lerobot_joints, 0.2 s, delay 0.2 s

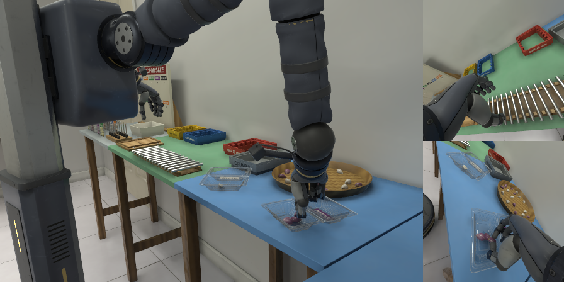R joints -2 111 -73 109 52 26 17, 240 -500 23, 0 0 -100, 87 49 0, 2, tips 17 34 106, 19 57 108, 7 45 63, -10 42 57, -22 41 51. L joints 80 69 -88 142 46 -78 78, 420 219 185, 0 0 -100, -100 0 0, 60, tips 15 -10 124, 21 -84 125, 4 -84 125, -12 -85 122, -27 -87 109. Torso joints 697. Camera -387 -807 352, 73 65 -22, 66 -75 -5
{"right_j1.pos": -2.0, "right_j2.pos": 111.0, "right_j3.pos": -73.0, "right_j4.pos": 109.4, "right_j5.pos": 52.2, "right_j6.pos": 26.1, "right_j7.pos": 17.0, "right_grip.pos": 2, "right_thumb_x.pos": 17.4, "right_thumb_y.pos": 34.1, "right_thumb_z.pos": 105.8, "right_index_x.pos": 18.9, "right_index_y.pos": 57.2, "right_index_z.pos": 107.9, "right_middle_x.pos": 6.8, "right_middle_y.pos": 45.1, "right_middle_z.pos": 63.3, "right_ring_x.pos": -10.1, "right_ring_y.pos": 42.2, "right_ring_z.pos": 56.5, "right_little_x.pos": -21.7, "right_little_y.pos": 41.1, "right_little_z.pos": 51.1, "left_j1.pos": 79.7, "left_j2.pos": 68.7, "left_j3.pos": -88.3, "left_j4.pos": 141.6, "left_j5.pos": 45.5, "left_j6.pos": -78.3, "left_j7.pos": 77.6, "left_grip.pos": 62, "left_thumb_x.pos": 15.1, "left_thumb_y.pos": -9.7, "left_thumb_z.pos": 124.3, "left_index_x.pos": 21.0, "left_index_y.pos": -84.4, "left_index_z.pos": 125.5, "left_middle_x.pos": 4.1, "left_middle_y.pos": -84.3, "left_middle_z.pos": 125.4, "left_ring_x.pos": -12.4, "left_ring_y.pos": -85.3, "left_ring_z.pos": 121.7, "left_little_x.pos": -27.5, "left_little_y.pos": -86.9, "left_little_z.pos": 108.8, "t1.pos": 697.5}

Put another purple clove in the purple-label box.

{"right_j1.pos": -1.8, "right_j2.pos": 109.7, "right_j3.pos": -73.2, "right_j4.pos": 108.5, "right_j5.pos": 52.2, "right_j6.pos": 25.9, "right_j7.pos": 16.5, "right_grip.pos": 0, "right_thumb_x.pos": 18.4, "right_thumb_y.pos": 38.1, "right_thumb_z.pos": 104.9, "right_index_x.pos": 19.7, "right_index_y.pos": 52.7, "right_index_z.pos": 105.3, "right_middle_x.pos": 6.8, "right_middle_y.pos": 45.1, "right_middle_z.pos": 63.2, "right_ring_x.pos": -10.5, "right_ring_y.pos": 41.7, "right_ring_z.pos": 57.1, "right_little_x.pos": -21.2, "right_little_y.pos": 40.7, "right_little_z.pos": 51.4, "left_j1.pos": 79.7, "left_j2.pos": 68.7, "left_j3.pos": -88.3, "left_j4.pos": 141.7, "left_j5.pos": 45.5, "left_j6.pos": -78.3, "left_j7.pos": 77.7, "left_grip.pos": 62, "left_thumb_x.pos": 15.2, "left_thumb_y.pos": -9.4, "left_thumb_z.pos": 124.3, "left_index_x.pos": 20.9, "left_index_y.pos": -84.6, "left_index_z.pos": 125.5, "left_middle_x.pos": 4.1, "left_middle_y.pos": -84.2, "left_middle_z.pos": 125.4, "left_ring_x.pos": -12.5, "left_ring_y.pos": -85.1, "left_ring_z.pos": 121.7, "left_little_x.pos": -27.5, "left_little_y.pos": -86.9, "left_little_z.pos": 108.8, "t1.pos": 697.5}
